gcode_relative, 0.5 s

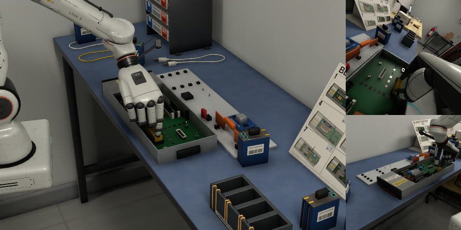R 497 -49 934, 10 0 -99, 21 -98 3, 25, tips 21 29 178, 22 85 180, 9 64 89, -14 60 79, -31 59 72. Base. Camera 286 -1494 1805, 16 86 -49, 98 -19 -2

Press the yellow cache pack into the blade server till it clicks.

G91 G1 X-0.5 Y-0.3 Z-9.4 A0.0 B0.0 C0.0 S9.3
